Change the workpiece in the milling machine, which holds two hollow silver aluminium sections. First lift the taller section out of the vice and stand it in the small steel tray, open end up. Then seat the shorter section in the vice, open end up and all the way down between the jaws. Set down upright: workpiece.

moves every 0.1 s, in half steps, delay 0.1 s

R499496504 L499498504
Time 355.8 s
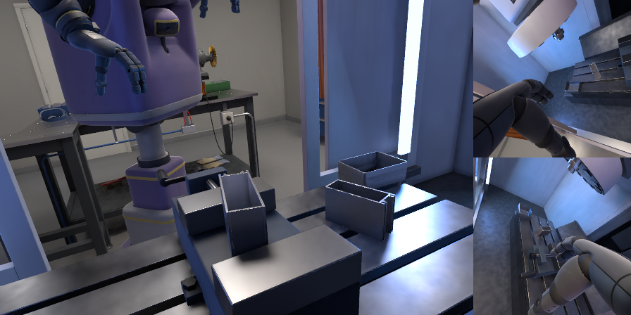C519 R439510402500600501592500461083t517489604i526592607m507592607e376404412 L490470478499600500408499539083t517511604i526408607m507408607e499420558

R499496502
R506498500499502497500
R516498495497506495500
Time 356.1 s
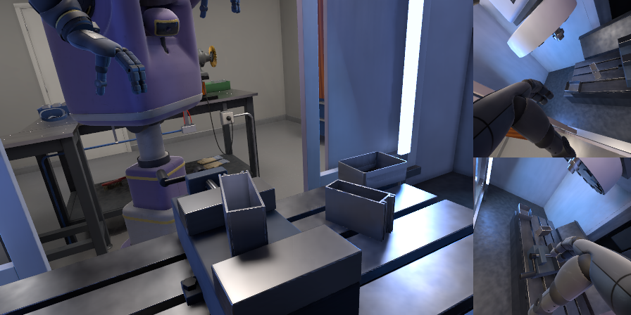C519 R439509402500600501592500461083t517489604i526592607m507592607e376403412 L490470478499600500408499539083t517511604i526408607m507408607e499420558

R527498488498512493500
R537498482497516491500
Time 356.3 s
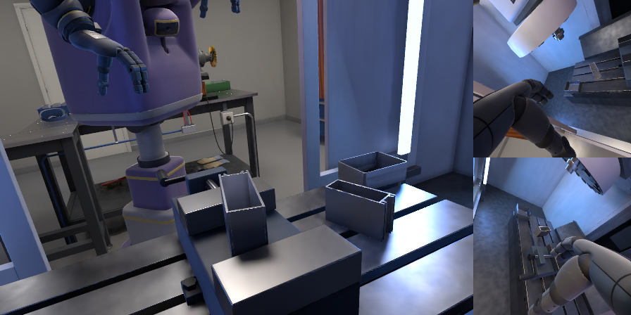C519 R441510401502600500591499460083t517489604i526592607m507592607e377404411 L490470478499600500408499539083t517511604i526408607m507408607e499420558

R546498481495520488500
R553498477494524486500e535524482
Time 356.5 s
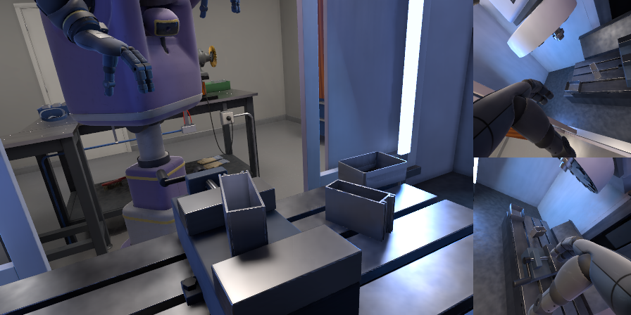C519 R445510399505600499589495454083t517489604i526592607m507592607e379406410 L490470478499600500408499539083t517511604i526408607m507408607e499420558

R556498474495530484500e538528480
R558498470496534480500e534536479
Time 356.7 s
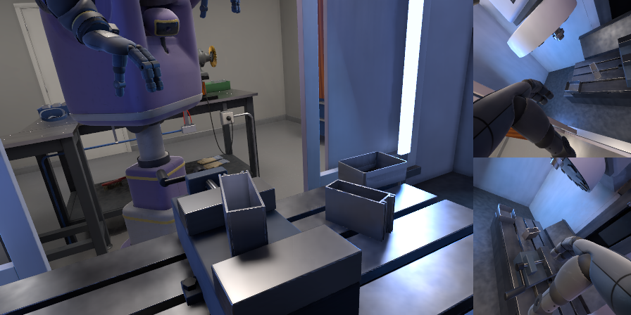C519 R451510396510599497584490447083t517489604i526592607m507592607e382408408 L490470478499600500408499539083t517511604i526408607m507408607e499420558

R556498469498538479500e530540478
R549498469500540479500e529544480
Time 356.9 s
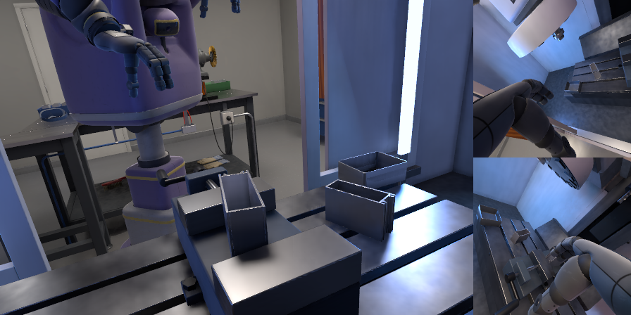C519 R457510393516599494576484437083t517489604i526592607m507592607e386412406 L490470478499600500408499539083t517511604i526408607m507408607e499420558

R541498469500542481500e527546481
R531502468500544481500e522546482
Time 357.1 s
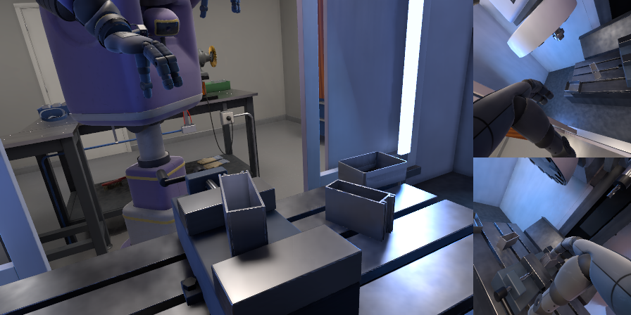C519 R463510389522597491564479426083t517489604i526592607m507592607e389416404 L490470478499600500408499539083t517511604i526408607m507408607e499420558

R523502467502546482500e522546484
R514504469503546484500e517546485
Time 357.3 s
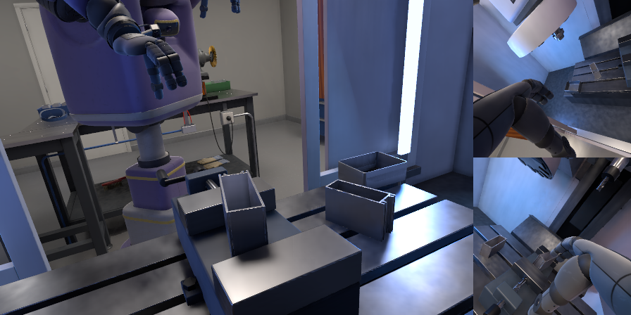C519 R467511385527596487549475417083t517489604i526592607m507592607e392421402 L490470478499600500408499539083t517511604i526408607m507408607e499420558

R505504472502544486500e514542488
R496504474502540488500e511538491
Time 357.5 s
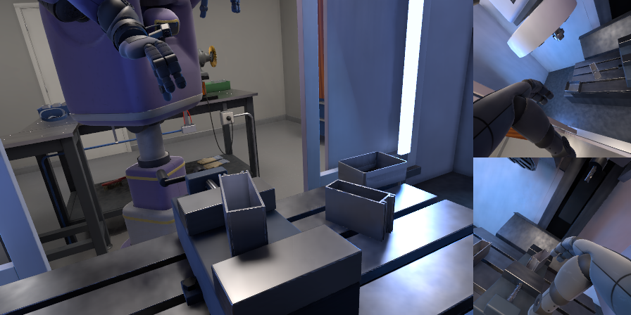C519 R469511381530594484532474409083t517489604i526592607m507592607e393426400 L490470478499600500408499539083t517511604i526408607m507408607e499420558

R490504478500536492500e511534493
R489504482502530494500e508528494
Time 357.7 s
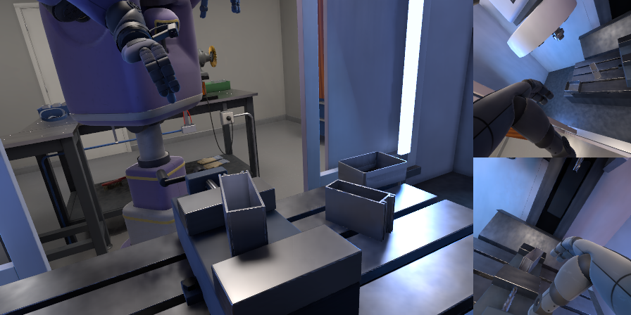C519 R469512378531593480517474405083t517489604i526592607m507592607e394430399 L490470478499600500408499539083t517511604i526408607m507408607e499420558

R489502488502524494500e508522496
R490500493501518496500e507516498
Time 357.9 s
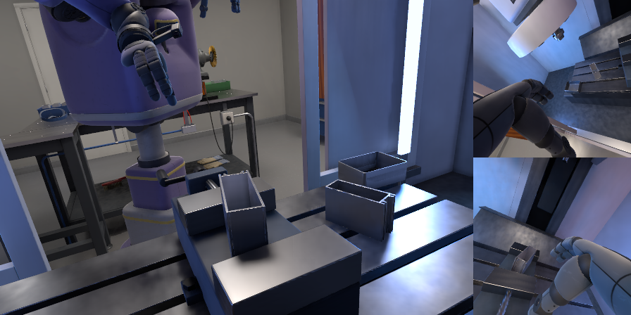C519 R468513375530592477505474403083t517489604i526592607m507592607e395433398 L490470478499600500408499539083t517511604i526408607m507408607e499420558

R492500498501510498500e504508499
Re502502501
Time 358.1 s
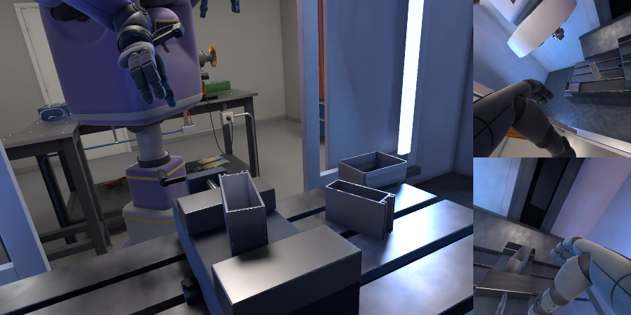C519 R467513374530592475497475403083t517489604i526592607m507592607e395435398 L490470478499600500408499539083t517511604i526408607m507408607e499420558

hold
hold
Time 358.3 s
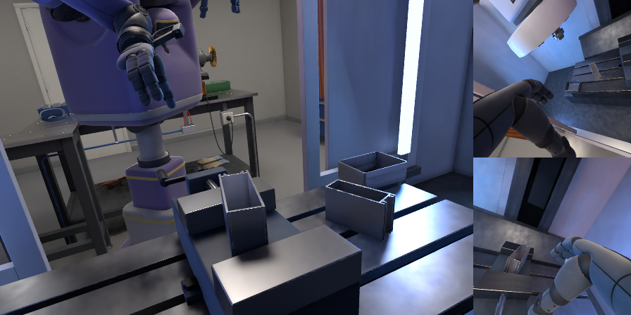C519 R467514374530592475495475403083t517489604i526592607m507592607e395435398 L490470478499600500408499539083t517511604i526408607m507408607e499421558

hold
hold
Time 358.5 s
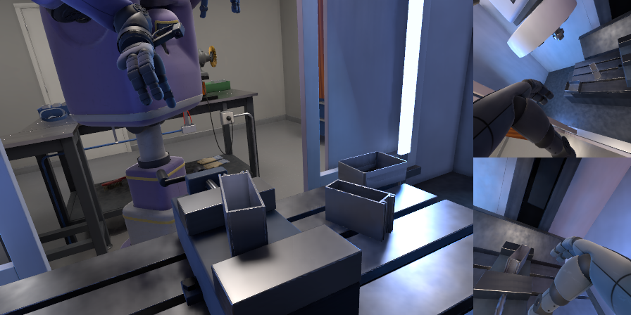C519 R467514374530592475496475403083t517489604i526592607m507592607e395435398 L490470478499600500408499539083t517511604i526408607m507408607e499421558

hold
R499494504
R498494506
hold
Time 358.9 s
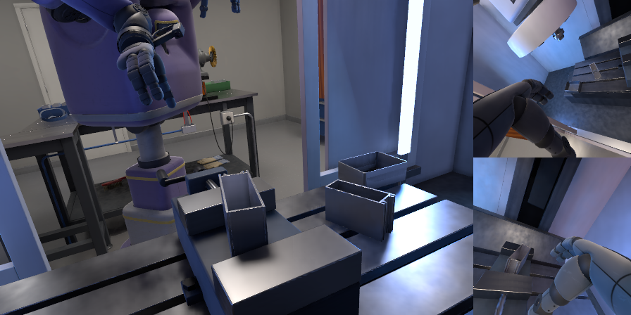C519 R467514374530592475496475403083t517489604i526592607m507592607e395435398 L490470478499600500408499539083t517511604i526408607m507408607e499421558

hold
hold
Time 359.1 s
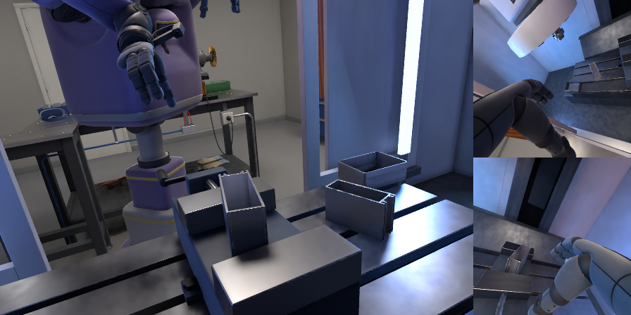C519 R467513374530592475496475403083t517489604i526592607m507592607e395435398 L490470478499600500408499539083t517511604i526408607m507408607e499421558

R499496504
R499494504 L497496503
hold
Re496510499 L499496504e500506500
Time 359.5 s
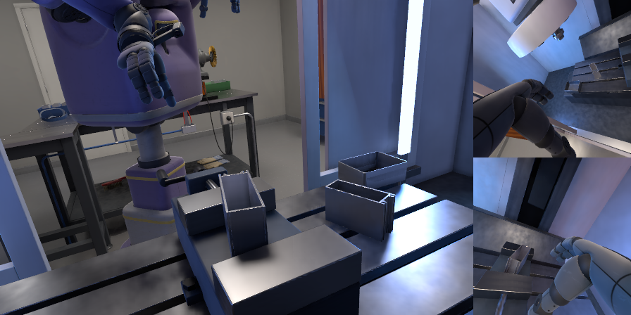C519 R467513374530592475496475403083t517489604i526592607m507592607e394435398 L490470478499600500408499539083t517511604i526408607m507408607e499421558

R497496503e492514500 Le500510500
Re492514500 Le497512501
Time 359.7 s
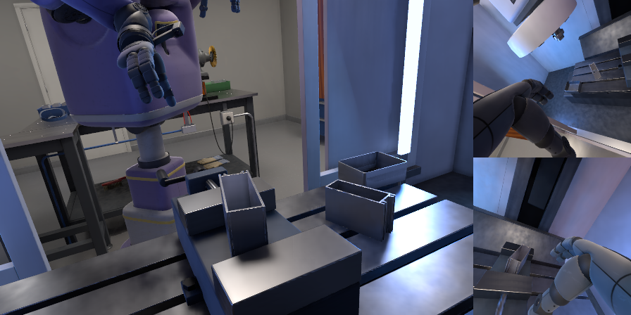C519 R467513374530592475496475403083t517489604i526592607m507592607e394435398 L490470478499600500408499539083t517511604i526408607m507408607e499421558

Re492514500 Le497512501
Re490518499 L499496504e497514501
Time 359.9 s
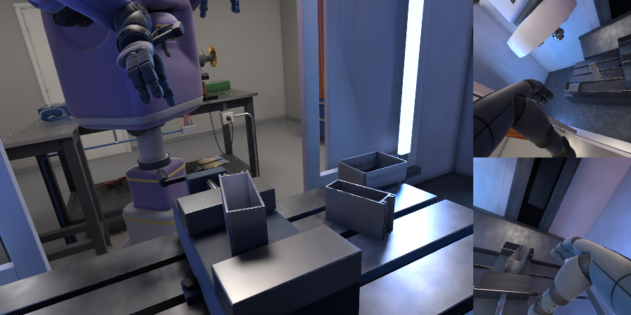C519 R467513374530592475496475403083t517489604i526592607m507592607e393437398 L490470478499600500408499539083t517511604i526408607m507408607e499422558

Re490520499 Le497516501
Re487524500 Le496518501
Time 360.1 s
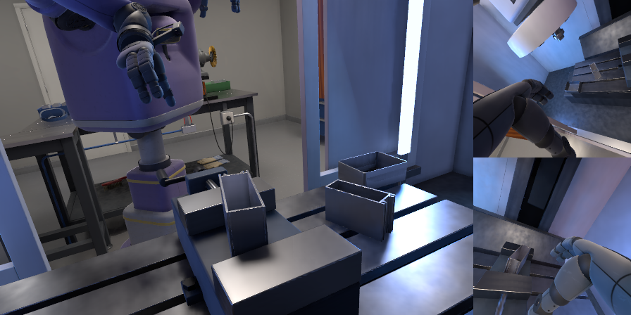C519 R467513374530592475496475403083t517489604i526592607m507592607e391439398 L490470478499600500408499539083t517511604i526408607m507408607e498423558

Re487526500 L499496504e496520501
Re485528500 Le496522499
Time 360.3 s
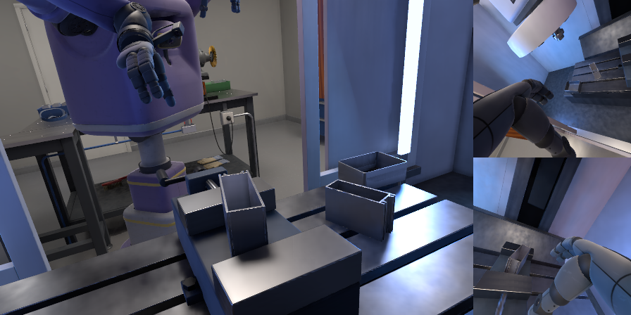C519 R466513374530592475496475403083t517489604i526592607m507592607e390441398 L490470478499600500408499539083t517511604i526408607m507408607e498425558

R499494504e485530500 Le496522499
Re485534500 Le496524499
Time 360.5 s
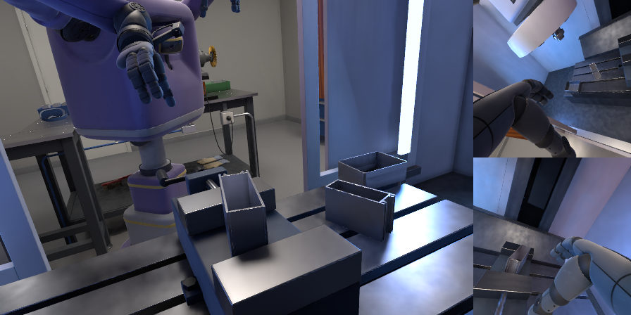C519 R466513374530592475496475403083t517489604i526592607m507592607e388445398 L490469478499600500408499539083t517511604i526408607m507408607e498427559

Re487536500 Le494524498
Re487536500 Le494526498
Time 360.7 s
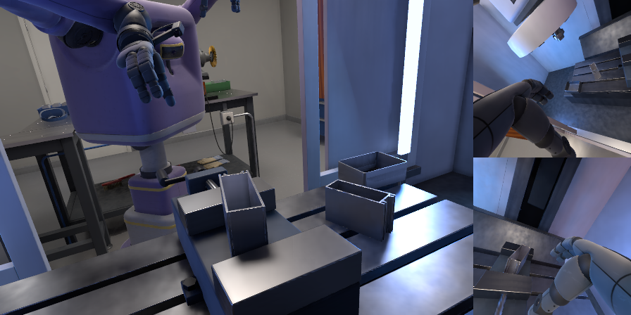C519 R467513374530592475496475403083t517489604i526592607m507592607e386448398 L490469478499600500408499539083t517511604i526408607m507408607e497430559

Re487538500 L497496503e495526496
Re490538499 Le495526496
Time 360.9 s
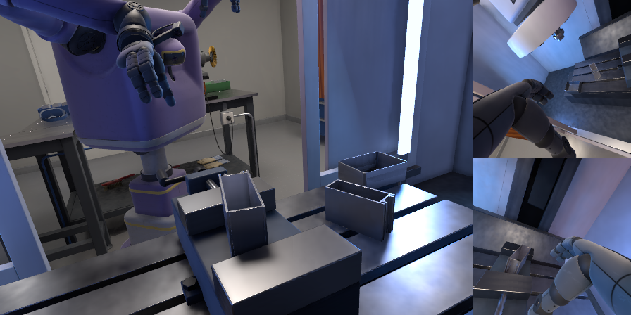C519 R467513374530592475496475403083t517489604i526592607m507592607e384452398 L490469478499600500408499539083t517511604i526408607m507408607e497432559

Re492536500 Le495524496
Re494536500 Le495524496
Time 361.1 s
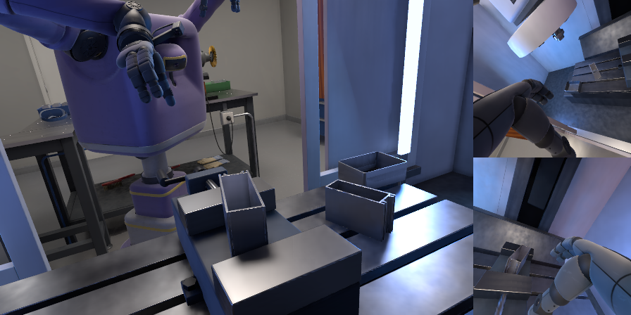C519 R467513374530592475496475403083t517489604i526592607m507592607e382457397 L490469478499600500408499539083t517511604i526408607m507408607e496435558

Re494536500 Le495524496
Re496538499 Le495526496
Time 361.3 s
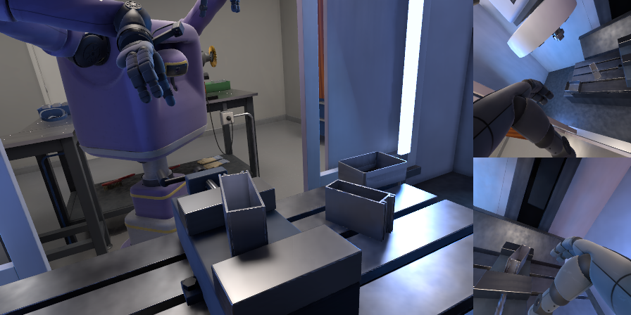C519 R467513374530592475496475403083t517489604i526592607m507592607e381461397 L490469478499600500408499539083t517511604i526408607m507408607e495438558

Re496538499 Le495526494
Re498536499 Le494524494
